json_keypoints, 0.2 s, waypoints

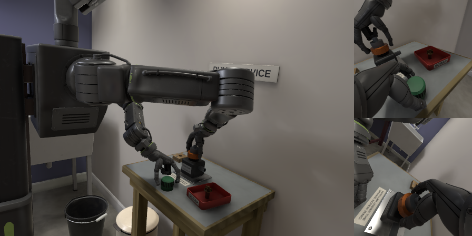R 496 -117 98, 0 -1 -100, 17 99 -1, 62, tips 12 2 104, 19 77 105, 5 77 105, -9 34 55, -18 33 50. L 348 -150 26, -11 -49 -87, -98 22 0, 62, tips 13 -2 104, 19 -76 105, 5 -77 105, -8 -34 55, -18 -33 50. Camera -112 -748 421, 61 76 -21, 79 -61 9
{"right": {"points": [495.6, -116.2, 218.3, 489.0, -157.6, 98.6, 502.8, -76.3, 98.1], "thumb": [12.4, 1.8, 104.3], "index": [19.5, 77.0, 105.3], "middle": [5.1, 76.7, 105.4], "ring": [-8.7, 34.1, 55.2], "little": [-18.3, 32.5, 49.9]}, "left": {"points": [360.9, -91.8, 130.4, 307.9, -141.2, 26.4, 387.4, -159.2, 26.4], "thumb": [12.6, -2.1, 104.4], "index": [19.5, -76.0, 105.0], "middle": [5.0, -76.6, 105.0], "ring": [-8.4, -33.9, 55.2], "little": [-18.1, -32.9, 49.8]}}

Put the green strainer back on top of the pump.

{"right": {"points": [494.8, -116.1, 218.5, 489.1, -157.6, 98.7, 501.5, -75.8, 98.3], "thumb": [12.4, 1.9, 104.3], "index": [19.5, 77.6, 105.3], "middle": [5.1, 76.6, 105.4], "ring": [-8.7, 34.2, 54.7], "little": [-18.0, 32.5, 50.0]}, "left": {"points": [360.7, -91.6, 130.4, 307.7, -141.0, 26.4, 387.3, -159.0, 26.4], "thumb": [12.6, -2.2, 104.5], "index": [19.4, -76.2, 105.0], "middle": [5.0, -76.7, 105.0], "ring": [-8.4, -33.8, 54.4], "little": [-17.9, -32.9, 49.6]}}
